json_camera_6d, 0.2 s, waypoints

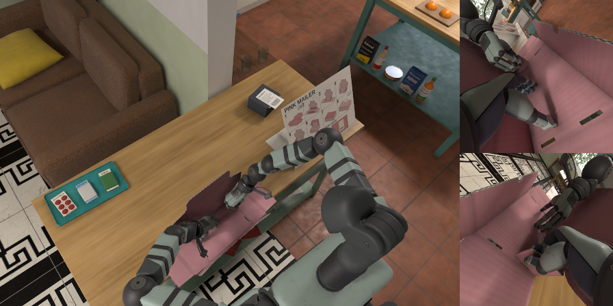R 15 217 1379, -8 53 85, -82 46 -36, 0, tips 13 25 103, 17 34 102, 4 34 102, -10 38 102. L -82 307 1334, -4 55 84, -66 61 -43, 72, tips 13 3 104, 18 -83 105, 3 -80 106, -10 -85 102. Base. Camera 2120, 5 -55 -83
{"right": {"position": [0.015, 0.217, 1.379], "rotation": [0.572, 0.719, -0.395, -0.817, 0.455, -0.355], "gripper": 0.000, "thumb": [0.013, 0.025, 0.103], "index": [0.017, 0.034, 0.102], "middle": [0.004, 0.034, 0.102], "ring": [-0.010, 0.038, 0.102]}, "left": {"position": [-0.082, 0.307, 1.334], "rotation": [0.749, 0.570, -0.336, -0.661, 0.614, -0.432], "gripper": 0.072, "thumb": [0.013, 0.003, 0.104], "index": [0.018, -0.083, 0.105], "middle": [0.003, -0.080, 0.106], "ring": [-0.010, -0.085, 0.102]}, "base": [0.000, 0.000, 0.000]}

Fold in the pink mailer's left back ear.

{"right": {"position": [0.015, 0.217, 1.383], "rotation": [0.572, 0.722, -0.389, -0.816, 0.455, -0.355], "gripper": 0.000, "thumb": [0.018, 0.059, 0.086], "index": [0.014, 0.014, 0.088], "middle": [0.005, 0.024, 0.095], "ring": [-0.010, 0.038, 0.102]}, "left": {"position": [-0.099, 0.312, 1.302], "rotation": [0.799, 0.522, -0.299, -0.601, 0.667, -0.441], "gripper": 0.067, "thumb": [0.013, 0.003, 0.105], "index": [0.018, -0.083, 0.105], "middle": [0.003, -0.073, 0.106], "ring": [-0.010, -0.084, 0.102]}, "base": [0.000, 0.000, 0.000]}
